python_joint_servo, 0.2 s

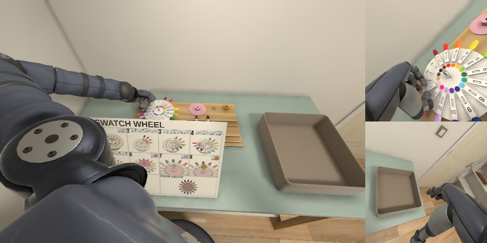R joints 103 52 -70 122 78 -98 67, 475 -183 417, 0 0 -100, 100 0 0, 96, tips 15 -12 123, 21 106 124, 4 106 125, -13 107 122, -28 104 102. L joints 81 96 -118 104 33 -32 75, 399 561 52, 0 1 -100, -89 -46 -1, 4, tips 17 -33 106, 18 -60 108, 6 -43 71, -10 -40 64, -22 -39 58. Torso joints 720. Base. Head 43 51. Camera 106 51 645, 46 42 -78, 68 -74 0
right.servo_j([1.795, 0.901, -1.222, 2.124, 1.357, -1.715, 1.163])
right.gripper.move(0.096)
right.move_thumb(0.015, -0.012, 0.123)
right.move_index(0.021, 0.106, 0.124)
right.move_middle(0.004, 0.106, 0.125)
right.move_ring(-0.013, 0.107, 0.122)
right.move_little(-0.028, 0.104, 0.102)
left.servo_j([1.405, 1.673, -2.061, 1.824, 0.581, -0.557, 1.312])
left.gripper.move(0.004)
left.move_thumb(0.017, -0.033, 0.106)
left.move_index(0.018, -0.060, 0.108)
left.move_middle(0.006, -0.043, 0.071)
left.move_ring(-0.010, -0.040, 0.064)
left.move_little(-0.022, -0.039, 0.058)
torso.move(0.720)
base.move(0.000, 0.000, 0.000)
head.move(0.742, 0.897)

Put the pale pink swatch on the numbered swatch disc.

right.servo_j([1.796, 0.902, -1.221, 2.125, 1.358, -1.715, 1.164])
left.servo_j([1.402, 1.701, -2.015, 1.840, 0.661, -0.550, 1.187])
left.gripper.move(0.005)
left.move_thumb(0.017, -0.032, 0.107)
left.move_index(0.018, -0.061, 0.108)
left.move_little(-0.021, -0.039, 0.057)
head.move(0.740, 0.896)
